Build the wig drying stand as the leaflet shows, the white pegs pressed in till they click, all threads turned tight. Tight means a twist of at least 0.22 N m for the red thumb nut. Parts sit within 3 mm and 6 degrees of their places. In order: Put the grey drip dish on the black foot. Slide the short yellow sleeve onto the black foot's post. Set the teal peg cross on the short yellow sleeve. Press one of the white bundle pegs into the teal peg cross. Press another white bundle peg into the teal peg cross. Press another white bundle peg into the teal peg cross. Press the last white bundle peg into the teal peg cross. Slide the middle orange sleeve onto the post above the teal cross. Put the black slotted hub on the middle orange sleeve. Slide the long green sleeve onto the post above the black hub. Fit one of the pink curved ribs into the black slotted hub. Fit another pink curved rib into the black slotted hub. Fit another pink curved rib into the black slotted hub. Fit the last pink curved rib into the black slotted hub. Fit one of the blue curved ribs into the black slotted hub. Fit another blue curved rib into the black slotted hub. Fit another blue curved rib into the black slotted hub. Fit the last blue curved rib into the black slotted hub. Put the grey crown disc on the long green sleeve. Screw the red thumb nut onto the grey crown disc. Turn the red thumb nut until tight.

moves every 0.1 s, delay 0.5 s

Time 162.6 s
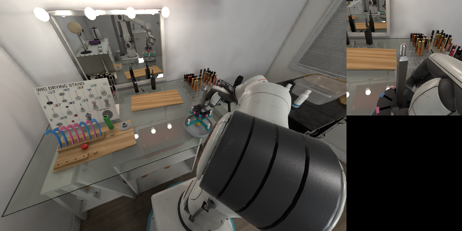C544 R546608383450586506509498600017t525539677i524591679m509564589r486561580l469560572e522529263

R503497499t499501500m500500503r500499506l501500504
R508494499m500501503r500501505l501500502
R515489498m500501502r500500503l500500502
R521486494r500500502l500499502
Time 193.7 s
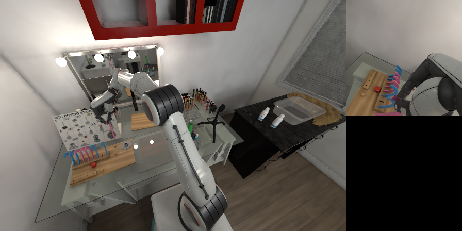C544 R405628372495598482404491474000t523557676i526577678m509564589r486561579l469560572e497547314

R568501515
R569501515500499498500
R570501515501499498500
R568501515
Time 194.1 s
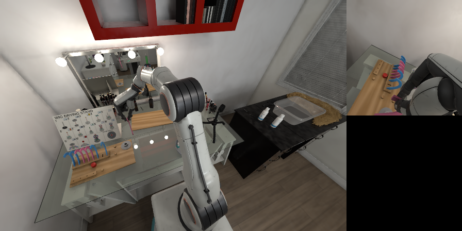C544 R435627380495599484404491474000t523557676i526577678m509564589r486561579l469560572e509541311

R568501515500500499500
R568501515
R569501514
R567501514500499498500
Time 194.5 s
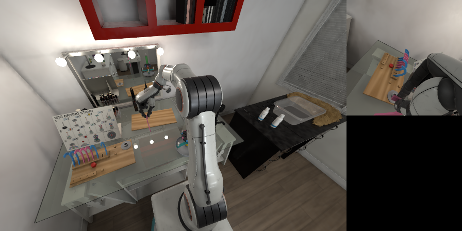C544 R464627387494599486404491474000t523557676i526577678m509564589r486561579l469560572e519540311

R563502512501499498500
R556504507
R544508500500500499500t506528488i503471486
R532512493
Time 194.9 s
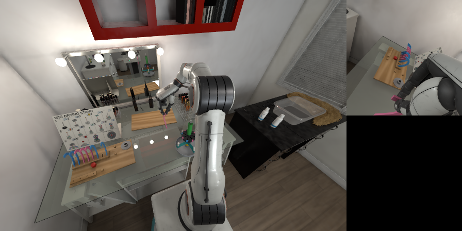C544 R493627394493599487404490474000t523557676i526577678m509564589r486561579l469560572e528541315

R519513488
R511512486i505472487
R506509489
R504505493
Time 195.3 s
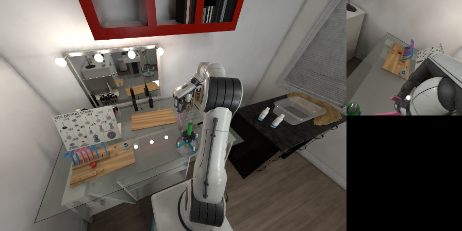C544 R517629397493599488404490474000t523557676i525577678m509564589r486561579l469560572e535544319

R501502496
hold
hold
hold
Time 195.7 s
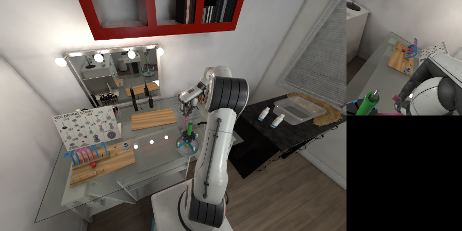C544 R523634393494599488404491474000t524557676i525577678m509564589r486561579l469560572e537543317

hold
hold
R499500499
hold
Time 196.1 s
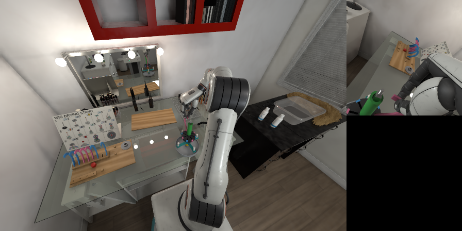C544 R523635392494599488404491474000t524557676i525577678m509564589r486561579l469560572e537543317

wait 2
R501500497501496500500
R501500496501492500500
R500501496500491500500
R500501496500492500500
R500500497499495500500
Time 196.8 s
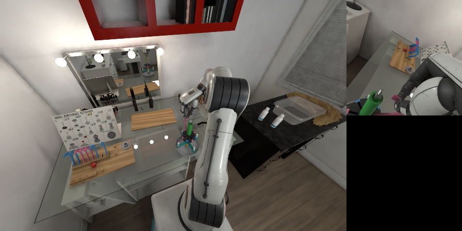C544 R523635392494599488404491474000t524557676i525577678m509564589r486561579l469560572e537543317

R500499498499498500500
hold
hold
R501501499
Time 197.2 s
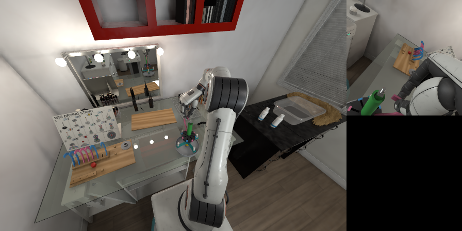C544 R523636391495599488407491463000t524557676i525577678m509564589r486561579l469560572e536544318

R501503499
R501503499
R500502499
R500501499
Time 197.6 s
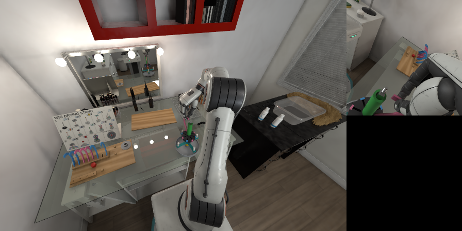C544 R523636390495599487409491460000t524557676i525577678m509564589r486561579l469560572e536544319

R499501499
R499502499
R499504499
R499505499
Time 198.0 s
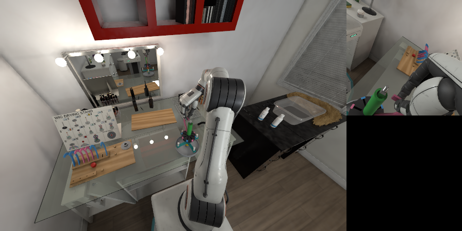C544 R524637390496599487409491460000t524557676i525577678m509564589r486561579l469560572e537545319

R500506499
R501506498
Rt505527489i504471486
hold
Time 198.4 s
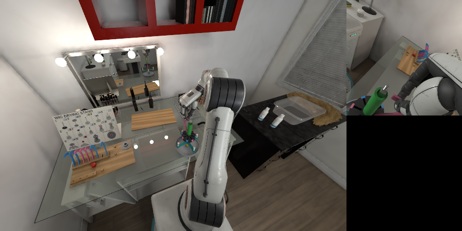C544 R523639391496599487409491460000t524557676i525577678m509564589r486561579l469560572e537545320

hold
R501503499
R501500499
R501497498
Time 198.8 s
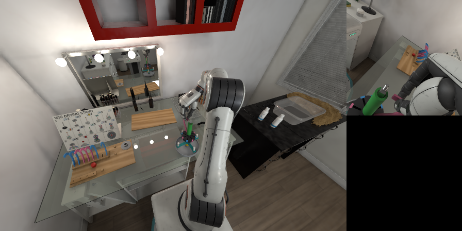C544 R523639391495599487409491461000t524558676i524577678m509564589r486561579l469560572e537545320

R501493498
R500491499
R500492499
hold
hold
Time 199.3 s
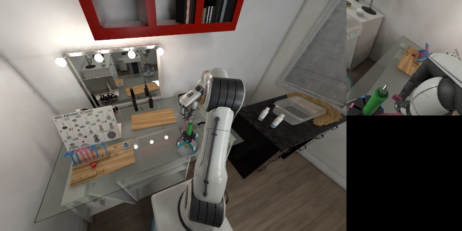C544 R523639391496599487409491460000t523557676i523577678m509564589r486561579l469560572e537545320

hold
R501501499499498501500
R501502498499496501500
R501502498499496500500t505528489
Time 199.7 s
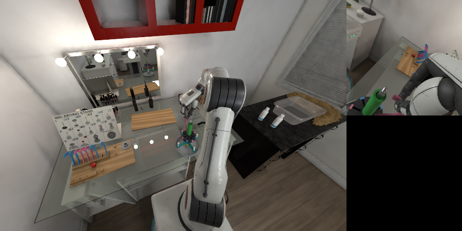C544 R523636391495599487409491460000t523557676i523577678m509564589r486561579l469560572e536544319

R500501498499497500500
R500501498
R500501499
R500501499
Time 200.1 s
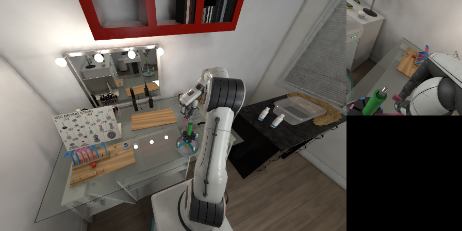C544 R524637390495599486410490458000t523557676i523577678m509564589r486561579l469560572e537545320

R500502499
R499502499
R499503499
R499504498
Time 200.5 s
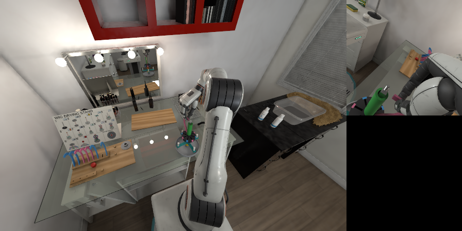C544 R524637390495599485411489455000t523557676i523577678m509564589r486561579l469560572e537546321

R500506498
R501506498
hold
R502506498t504527489
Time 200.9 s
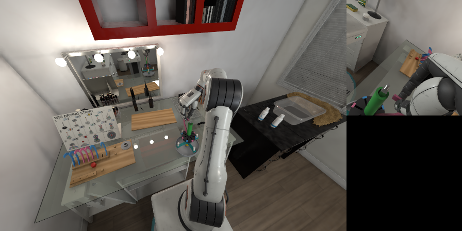C544 R523639390495599485411489455000t523557676i523577678m509564589r486561579l469560572e537546322

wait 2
R501504498
R501501498
R501497498
R501494498
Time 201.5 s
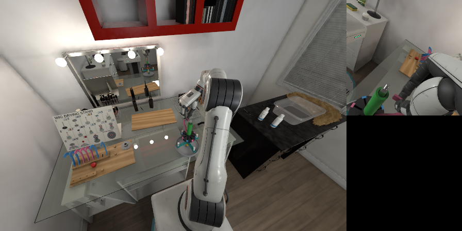C544 R523639390495599485411489456000t522558676i523577678m509564589r486561579l469560572e536547322

R500492498
R500493499
R500496499
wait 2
R501501498500501499500
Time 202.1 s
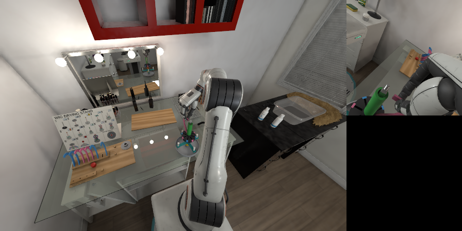C544 R523637390495599485411489455000t522557676i523577678m509564589r486561579l469560572e536546321

R502502498500501498500
R501502499500501499500
R500502499
R500502499
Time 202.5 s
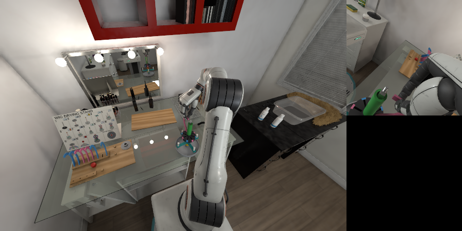C544 R523636390495599485411489455000t522557676i523577678m509564589r486561579l469560572e536546321

R500502498
R499502498
R498503499
R499505499
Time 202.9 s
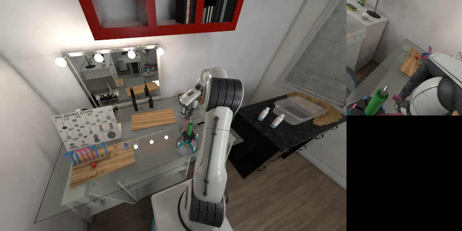C544 R524637390497599485410490457000t522557676i523577678m509564589r486561579l469560572e536546321

R501506499
hold
hold
hold
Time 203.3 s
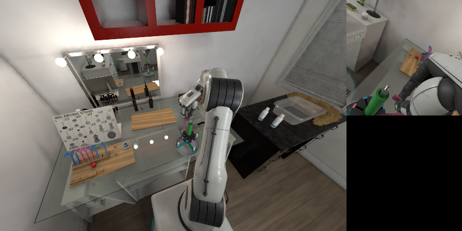C544 R523639390497599485410490457000t522557676i523577678m509564589r486561579l469560572e536546321

R500502499
R500505499500499500500
R500506498
R500505498
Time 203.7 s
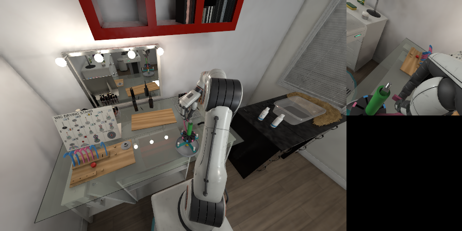C544 R524640390497599485410490457000t522557676i523577678m509564589r486561579l469560572e536546322

R500503499
hold
Rt503527489
hold
Rt502521492i504477491
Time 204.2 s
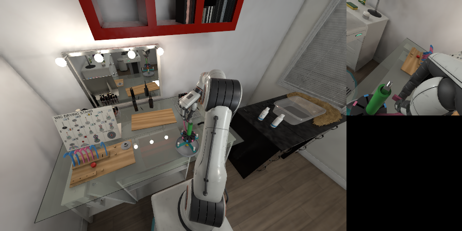C544 R524643390497599485411490456000t522557676i523577678m509564589r486561579l469560572e536547323

Rt501507498i502492498
Rt500499500i500501500
hold
Rt500498500i499501499
Rt500498500i499502500
Rt500497500i499503500
Ri500503500
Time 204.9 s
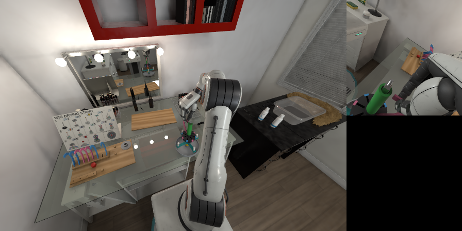C544 R523643390497599485411490456000t522557676i523578678m509564589r486561579l469560572e536547323

Rt500497500m500500503r500499502l500499502
Rm500499507r500498506l501498505
Rm500496508r500495507l502496506
R499496500t500499500m500499509r500498508l501499506
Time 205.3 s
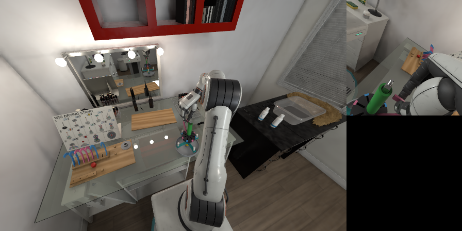C544 R524643390497599485411490456000t522554676i523580678m509564589r486561579l469560572e536547323

R498493501i499501500r500500505l500499503
R497487502m500501506r500501505l500500502
R495481503r500500503l500500502
R487480501m499500503r500500503l501500502
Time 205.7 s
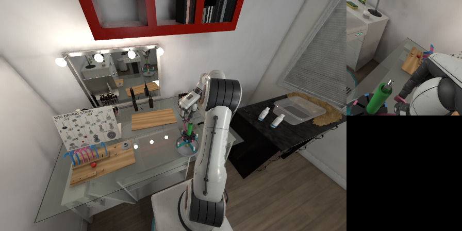C544 R524643390497599485411490456000t522551676i523582678m509563594r486559583l469558575e536547323

R476484498m499500503r500499502l501500502
R460492494500501500500r500499502l500500502
R449501491l500500502
R440508489500502500500
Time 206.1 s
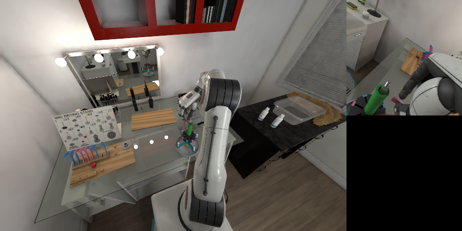C544 R522639391497599485411490456001t522550676i522583678m509562602r486558591l469556580e536547322

R436512487l501499501
R435514486501502501500l501499501
R435513487501502501500
R435513487501502501500
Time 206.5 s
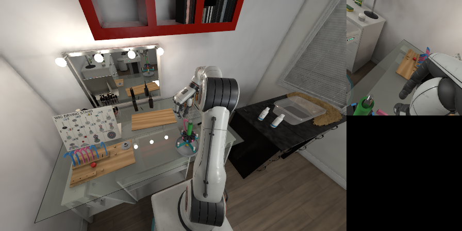C544 R509634390497599485410491457001t522550676i522583678m508562605r486557594l469556583e530544319

R434514487501503501500
R435513487
R436513488501502502500
R435513488501502502500
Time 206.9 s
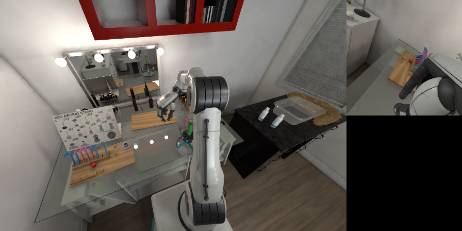C544 R482640385498599484409492459001t522550676i522583678m508562606r486557594l470555584e521543317

R435514488501503502500
R434513488501503502500
R435513487
R436513488501502502500
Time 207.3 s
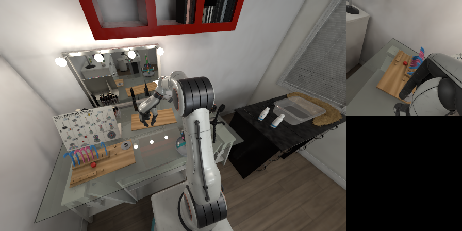C544 R453646380499599484408493462001t522550676i522583678m508562606r486557594l470555584e510545317

R435513488501503502500
R435513488501503502500
R434513488501503502500
R435514488
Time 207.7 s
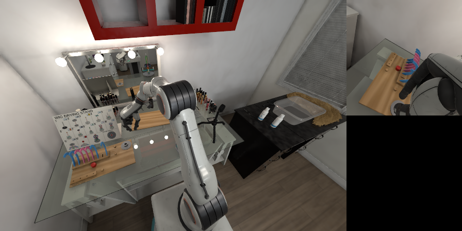C544 R424653374499599483407493465001t522550676i522583678m508562606r486557594l470555584e498550319

R436513488500502503500
R436513488500503503500
R437513489501503502500
R444511490
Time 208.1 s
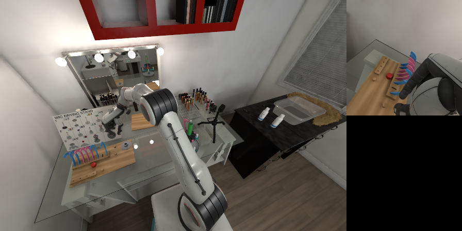C544 R395659369500598483406494467001t522550676i522583678m508562606r486557594l470555584e484560321

R455509492501502502500
R467506495
R477504496
R488502499
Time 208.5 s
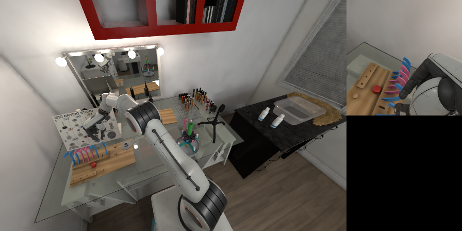C544 R367665363499598482405494470001t522550676i522583678m508562606r486557594l470555584e469578322

R496500500500501502500
hold
hold
hold
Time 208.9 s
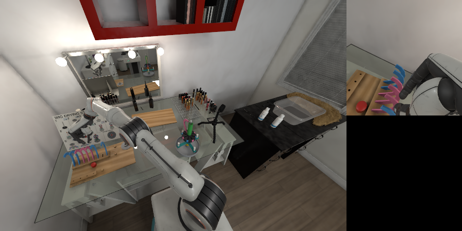C544 R348669360499598482404494472001t522550676i522583678m508562606r486557594l470555584e460595322

hold
R502498500
R502498501
hold
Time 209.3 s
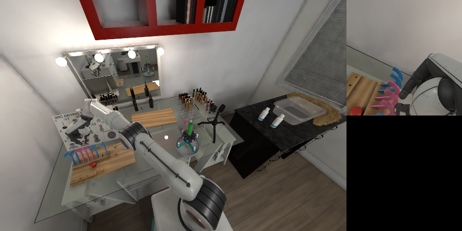C544 R346670360498598482404493473001t522550676i522583678m508562606r486557594l470555584e460597322

hold
hold
R503500496
R504502494
